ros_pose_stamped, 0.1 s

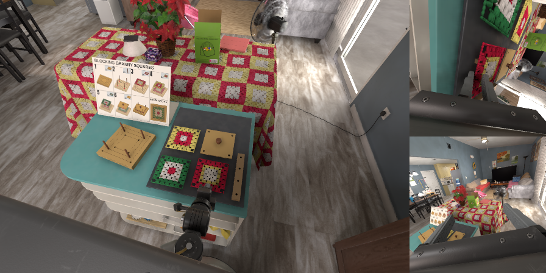R 466 -424 1402, 86 50 -7, 51 -86 6, 110. L 431 97 831, 78 5 -63, 63 3 78, 19. Base. Camera 122 20 1585, 59 17 -79, 27 -96 0
right_pose: {position: {x: 0.4655, y: -0.4238, z: 1.4023}, orientation: {x: -0.700, y: -0.213, z: -0.663, w: 0.158}}
right_gripper: {position: 0.1100}
left_pose: {position: {x: 0.4310, y: 0.0974, z: 0.8314}, orientation: {x: 0.620, y: 0.655, z: 0.316, w: 0.295}}
left_gripper: {position: 0.0189}
base: {forward: 0.0000, left: 0.0000, turn_left: 0.000}

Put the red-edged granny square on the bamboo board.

right_pose: {position: {x: 0.4657, y: -0.4239, z: 1.4021}, orientation: {x: -0.700, y: -0.213, z: -0.663, w: 0.158}}
left_pose: {position: {x: 0.4493, y: 0.0984, z: 0.8324}, orientation: {x: 0.620, y: 0.655, z: 0.316, w: 0.295}}
base: {forward: -0.0001, left: 0.0000, turn_left: 0.000}
